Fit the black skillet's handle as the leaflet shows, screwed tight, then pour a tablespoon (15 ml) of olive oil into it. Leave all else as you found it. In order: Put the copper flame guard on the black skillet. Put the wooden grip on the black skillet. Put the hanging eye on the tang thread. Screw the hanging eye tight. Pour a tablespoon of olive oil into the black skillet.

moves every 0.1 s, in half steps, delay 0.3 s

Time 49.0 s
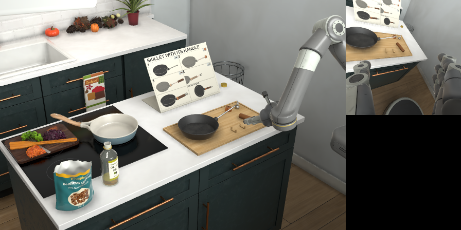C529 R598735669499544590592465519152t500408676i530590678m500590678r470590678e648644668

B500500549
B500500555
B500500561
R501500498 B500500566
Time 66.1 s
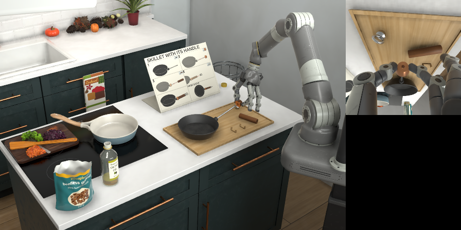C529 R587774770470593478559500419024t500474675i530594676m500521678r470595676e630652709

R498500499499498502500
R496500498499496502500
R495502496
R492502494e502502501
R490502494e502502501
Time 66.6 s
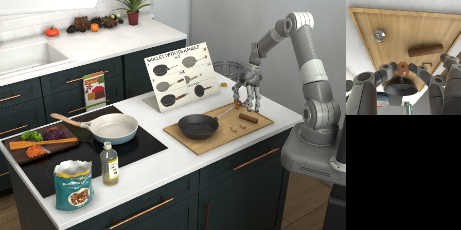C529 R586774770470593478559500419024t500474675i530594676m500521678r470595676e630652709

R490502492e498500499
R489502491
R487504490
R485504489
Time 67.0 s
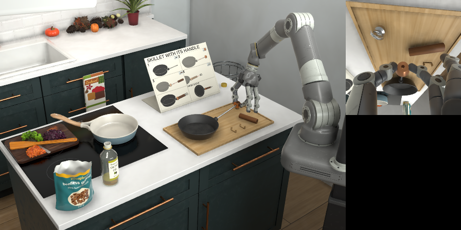C529 R585774769470593477560500420024t500474675i530594676m500521678r470595676e630652709

R483504489
R480506485
R475506481
R470508479
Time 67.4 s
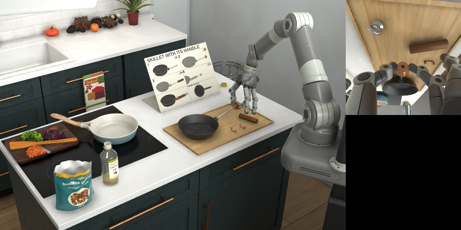C529 R582775767470593477560500420024t500474675i530594676m500521678r470595676e629652708

R467510475
R463510474
R461510473
R463510474
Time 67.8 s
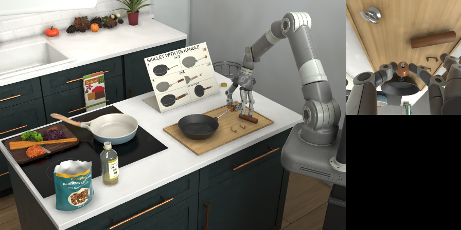C529 R576777763470593477560500420024t500474675i530594676m500521678r470595676e626651707

R465510475
R465508475e488500497
R467508475e490500498
R474506480e488502497
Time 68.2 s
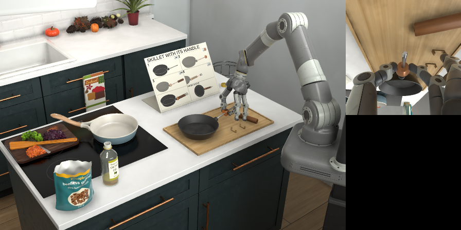C529 R568780757470593477560500420024t500474675i530594676m500521678r470595676e622651706

R479504483e490502498
R484502487
R489500491
hold
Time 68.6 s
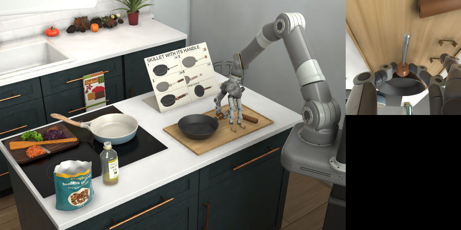C529 R561782752470593477560500420024t500474675i530594676m500521678r470595676e619651705

hold
hold
R500498500t500506498m500491497
Rt500499500m500499500
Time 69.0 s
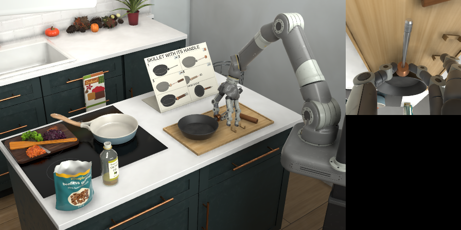C529 R559783750470593477560500420024t500474675i530594676m500521678r470595676e618651705

Rt500498500m500501500
Rt500497500m500502500
Rt500497500m500504500
Rt500493500i500509496m500508500r500508496
Rt500496500i500519490r500517491
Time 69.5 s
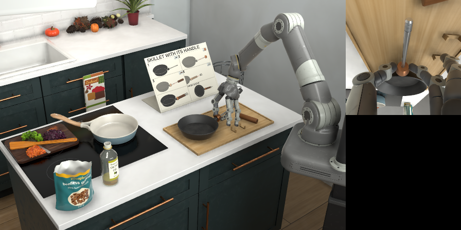C529 R559783750470593477560500420027t500472676i530594676m500523678r470595676e618651705

Rt500497500r500517490
Ri500516489r500516489
Rt500499500i500513490r500514489
R502490501i500511492r500511491
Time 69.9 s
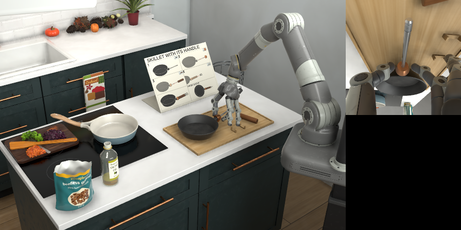C529 R559783750470593477560500420039t500467676i530607670m500530678r470606671e618651704

R505470504r500507494
R513450505505496498500i500503498
R522436505514490497500i500501499r500502499
R527444503526482496500
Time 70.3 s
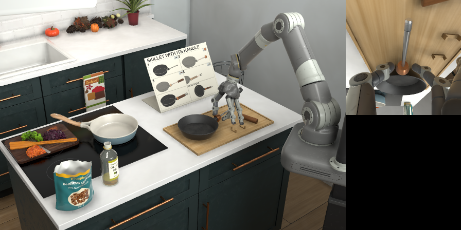C529 R559781750470593477560500420041t500467676i530623658m500531678r470622659e618651704

R533474499538474492500
R535496495545468491500i500502498
R535500495545466491500
R537500494545466491500
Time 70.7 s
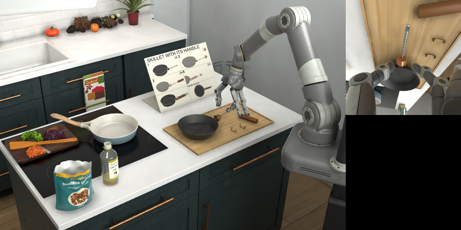C529 R564769752474596489568510428041t500466676i530623659m500531678r470625656e621642695

R539502495544464492500i500503497
R541502495544462492500
R545502497542462492500
R545502495538460492500
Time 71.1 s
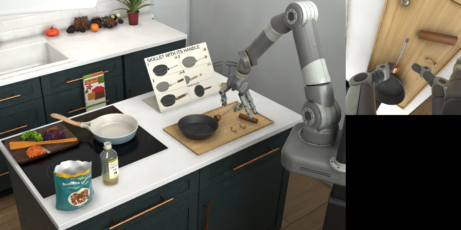C529 R572769751479596517585526455041t500466676i530622659m500531678r470625657e623633682

R543504496536458491500
R544504499534454490500
R542502498532452492500e543498507
R544502499529452493500
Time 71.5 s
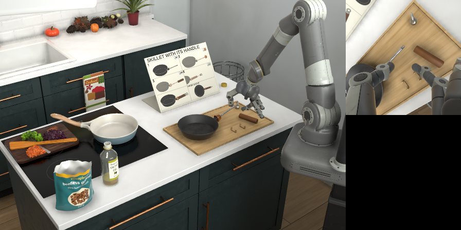C529 R582770751475589539595530493041t500466676i530622659m500531678r470625657e628628675

R542504498528452494500
R543504501528454496500
R544504499527456498500
R542504498526458500500
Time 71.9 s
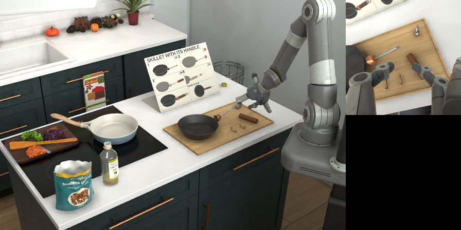C529 R591770751464580548592520535041t500466676i530622659m500531678r470625657e637628676

R537504500524462504500
R532504502520468504500
R527502503516474502500
R517502501511482500500
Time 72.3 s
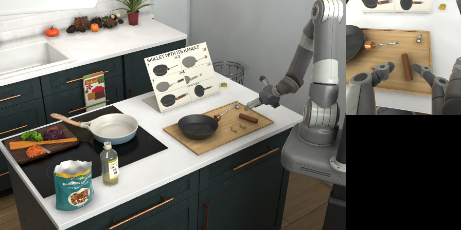C529 R600770751448570549574507567041t500466676i530622659m500531678r470625657e647630681

R507502499
hold
hold
R493520506
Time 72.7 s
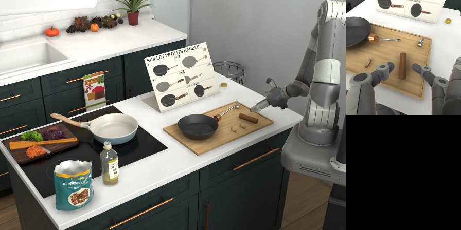C529 R605771751439564547561500579041t500466676i530622659m500531678r470625657e655633686

R484542513
R482550516e493538558
R483544515e492536551
R485538509502502501500e493534543
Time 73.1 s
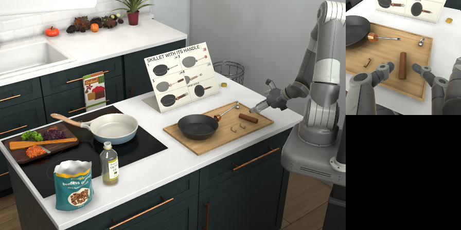C529 R604774751439564547561501579041t500466676i530622659m500531678r470625657e655635688

R488534508
R488530508500500500500
R491524507
R493518506
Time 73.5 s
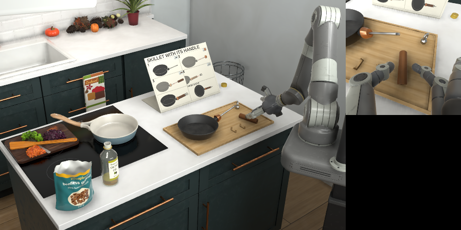C529 R600784754439564547562501579041t500466676i530622659m500531678r470625657e654643700

R494514504
R496510500
hold
R502498501
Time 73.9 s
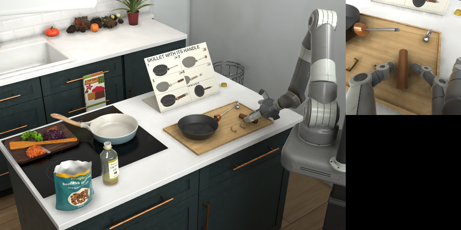C529 R598789756439564547561501579041t500466676i530622659m500531678r470625657e653648705

R502498501
Rt500504500i500503497m500495499
Rt500512500m500487499
Rm500488500
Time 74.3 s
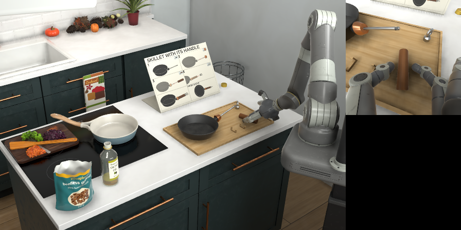C529 R598789756439564547561501579041t500466676i530622659m500531678r470625657e653649706

Rt500501500i500503497m500498500
Rt500505498i500501499m500492497r500498502
Rt500510496i500498502m500484493r500495505
R501498498t500515495i500494505m500478492r500491508
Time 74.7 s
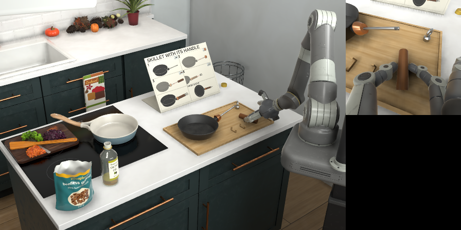C529 R598790756439564547561501579023t500475676i530621660m500522678r470625657e653649706

R507484494i500492506r500491507
R512464492500498500500i500492506r500492506
R516442492505490498500i500494504r500492506
R519432497513480495500i500494504r500492505
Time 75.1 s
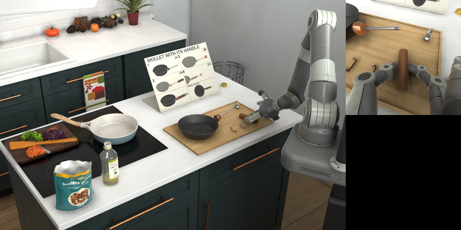C529 R598789756439564547561501579020t500476675i530617664m500519677r470618663e653649706

R512444512519466491500i500495503r500493505
R502462527524454490500i500494503
R497472538525450491500i500495503r500496502
R495474537525450491500i500495503r500501499
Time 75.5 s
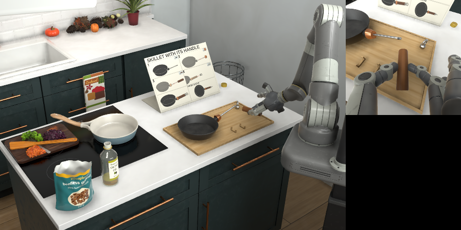C529 R602776755436562545552493585020t500476675i530609670m500520677r470608670e655640696

R495478533524452490500i500494503r500502499
R495484533520454489500i500497502r500498501
R495488533517456490500i500498501r500497502
R497492529515458491500i500498501r500499501
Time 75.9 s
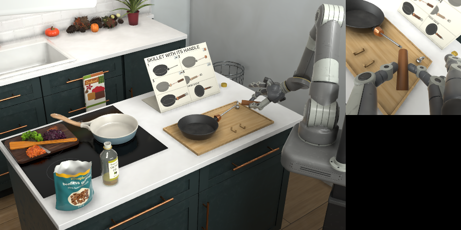C529 R601770762426560530516472595020t500476675i530602673m500520677r470605672e656640696

R497496527515462491500i500499500r500499500
R496498526515464491500i500499500r500501499
R494500524513468490500
R495504522510470491500i500498501r500497501
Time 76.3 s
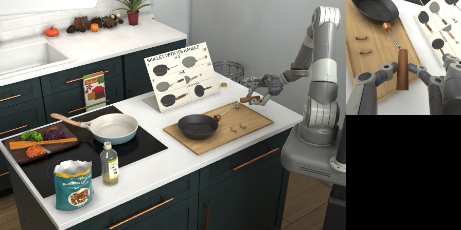C529 R600768769424563513482460590020t500476675i530598675m500520677r470605672e654644700

R496504520510472491500
R496504520510474491500
R493504517509478493500i500498500r500495502
R491508511509482495500
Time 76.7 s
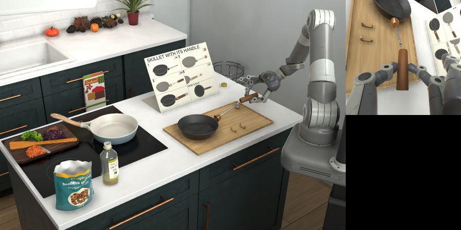C529 R599768773427568500457454578020t500476675i530597675m500520677r470602673e651648706

R486508503507484494500i500499500m500480492r500495502
R480508496504488495500
R478508491503494499500
R483506489
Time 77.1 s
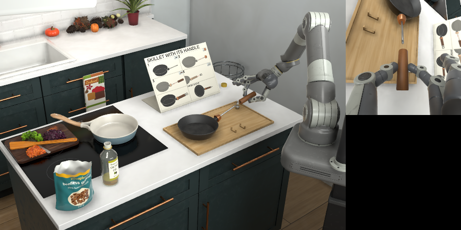C529 R597770777431572493443452566020t500476675i530595676m500520677r470597675e648652710

R490502492
hold
hold
hold
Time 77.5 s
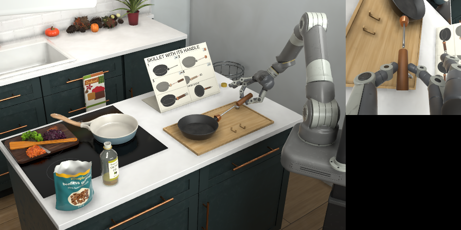C529 R593771775432573491439451563020t500476675i530595676m500520677r470595676e645652710

R498500499
R494502498
R492504494499498502500
R492504494
R493502495500500500500
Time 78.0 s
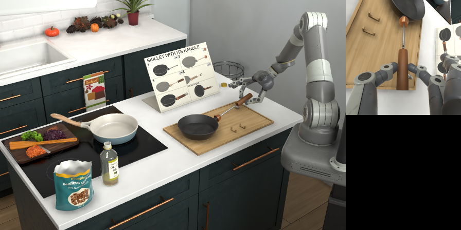C529 R593771774432573491439451563020t500476675i530595676m500520677r470595676e645652710

R490502492
R489502491
R487504490
R485504489
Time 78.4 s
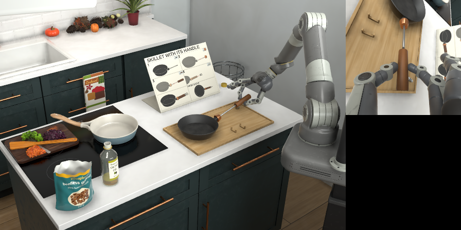C529 R591772773432572490439451563020t500476675i530595676m500520677r470595676e645652710

R484504487
R478506484
R475508481
R472510478
